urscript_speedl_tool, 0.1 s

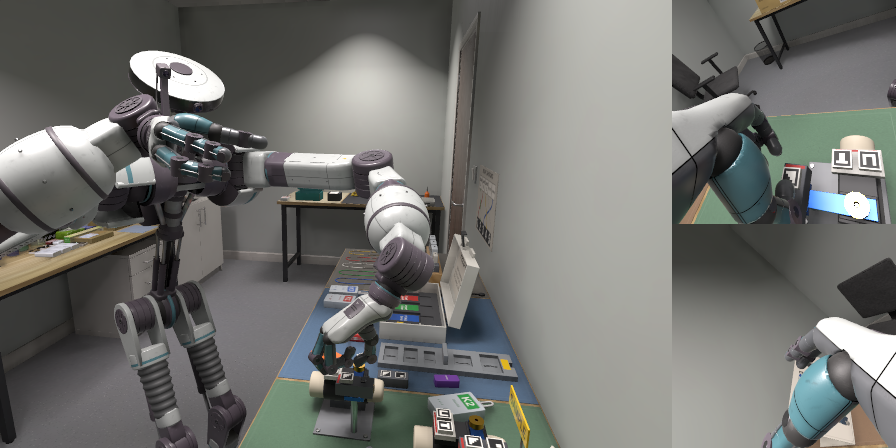R -136 32 603, 97 18 -15, -18 13 -98, 119, tips 21 -14 152, 30 130 154, 6 130 155. L 22 479 768, 2 100 10, 92 -5 38, 21, tips 24 -29 133, 25 -87 135, 9 -54 93. Base. Camera 626, 0 22 97, 100 0 0

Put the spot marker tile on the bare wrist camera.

speedl(in_tool([0.000, 0.000, 0.000, 0.00, 0.00, 0.00]), a=5) # right
rq_move(0) # right
set_thumb([0.000, 0.000, 0.000]) # right
set_index([0.000, 0.000, 0.000]) # right
set_middle([0.000, 0.000, 0.000]) # right
speedl(in_tool([-0.002, -0.001, -0.005, -0.01, -0.02, -1.61]), a=5) # left
rq_move(209) # left
set_thumb([0.000, 0.000, 0.000]) # left
set_index([0.000, 0.000, 0.000]) # left
set_middle([0.000, 0.000, 0.000]) # left
set_base([0.000, 0.000, 0.00])
